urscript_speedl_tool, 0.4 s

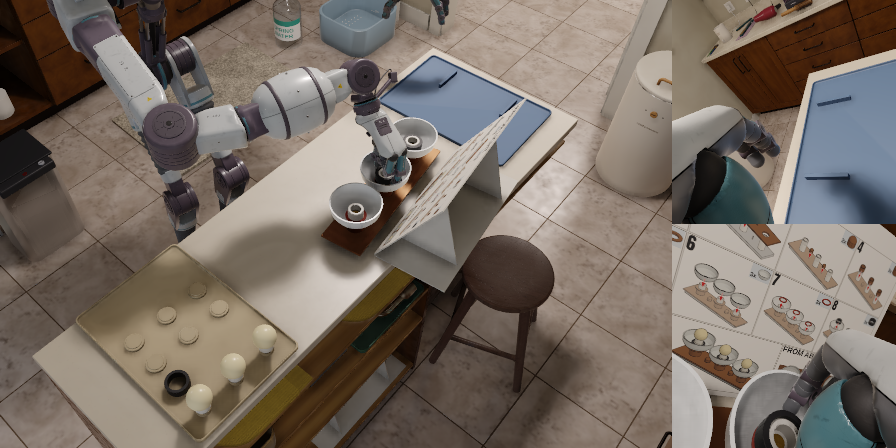R 125 1173 1122, -1 100 0, 50 0 -87, 32, tips 22 22 153, 21 94 155, 9 55 79. L 224 1072 1639, 0 100 0, -99 0 14, 119, tips 22 22 148, 30 -138 149, 6 -138 150. Camera 1267, 0 78 63, 100 0 0

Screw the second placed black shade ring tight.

speedl(in_tool([-0.001, -0.003, 0.001, 0.01, 0.00, -1.76]), a=5) # right
rq_move(177) # right
set_thumb([0.000, 0.000, 0.000]) # right
set_index([0.000, 0.000, 0.000]) # right
set_middle([0.000, 0.000, 0.022]) # right
speedl(in_tool([0.000, 0.000, 0.000, 0.00, 0.00, 0.00]), a=5) # left
rq_move(0) # left
set_thumb([0.000, 0.000, 0.000]) # left
set_index([0.000, 0.000, 0.000]) # left
set_middle([0.000, 0.000, 0.000]) # left
